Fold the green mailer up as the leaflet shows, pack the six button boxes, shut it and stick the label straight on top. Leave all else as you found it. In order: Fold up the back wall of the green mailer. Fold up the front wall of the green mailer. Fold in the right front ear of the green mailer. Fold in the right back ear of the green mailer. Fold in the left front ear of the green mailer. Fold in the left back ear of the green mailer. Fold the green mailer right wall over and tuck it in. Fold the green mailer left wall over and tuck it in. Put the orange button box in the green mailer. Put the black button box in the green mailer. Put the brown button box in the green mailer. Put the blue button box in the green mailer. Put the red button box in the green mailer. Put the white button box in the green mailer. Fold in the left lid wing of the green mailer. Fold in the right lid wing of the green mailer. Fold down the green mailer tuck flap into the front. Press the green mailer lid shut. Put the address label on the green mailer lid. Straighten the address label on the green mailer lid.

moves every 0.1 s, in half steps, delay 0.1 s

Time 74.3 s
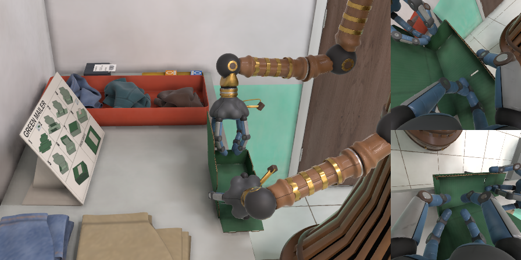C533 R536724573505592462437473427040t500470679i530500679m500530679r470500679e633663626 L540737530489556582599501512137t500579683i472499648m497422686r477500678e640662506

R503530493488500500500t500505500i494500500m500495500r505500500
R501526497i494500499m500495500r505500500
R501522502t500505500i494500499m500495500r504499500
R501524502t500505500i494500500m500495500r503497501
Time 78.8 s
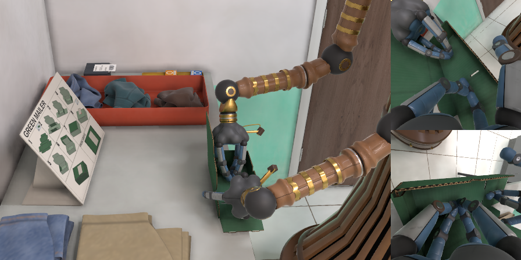C533 R537742560507588453436468430000t500495678i511501681m503512681r493505679e629662625 L540736531490556582599501512195t500618676i472499648m497400683r474500679e640662506

L502464411497508514500r490500501
L492456396493514523500t500496501m501499499r503498498
L486454400487520532500t500493502m502494497r508498497
L479454411483524540500t500492502m502494496r510498497
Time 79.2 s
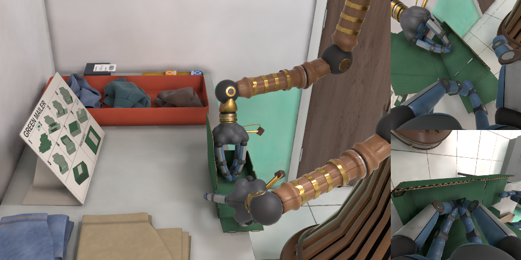C533 R537742560507588453436468430000t500495678i511501681m503512681r493505679e630662625 L541730517489557582599508508195t500618676i472499649m497400683r459502682e637662504

L476456425482526542500t500494501m501494496
L472458437481528541500m501497497
L472460445478528540500m501501499e465492497
L470462450478530540500t500499501m501503500r501500500
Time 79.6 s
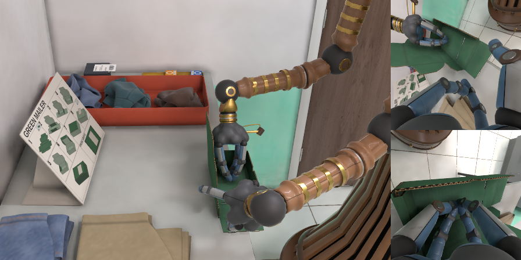C533 R537742560507588453436468430000t500495678i511501681m503512681r493505679e630662625 L535719497485563576590540484194t500608678i472499649m499394679r469500679e631660502

L473466458479530537500m500504500
L477472467482524531500m500502500
L484480479488516522500
L492490491493508512500
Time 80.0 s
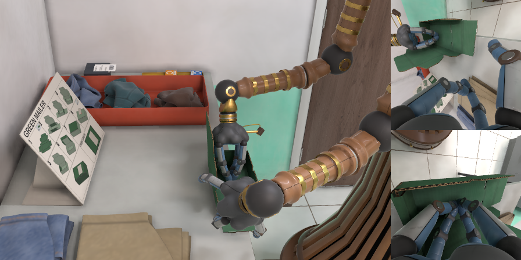C533 R537742560507588453436468430000t500495678i511501681m503512681r493505679e630662625 L529712487481570569570559459190t500607679i472499649m500398679r470500679e625659501

L499498498
hold
hold
Lt500493503i502500503m500503502r500500501
Lt500462511i514499516m500520508r501499504
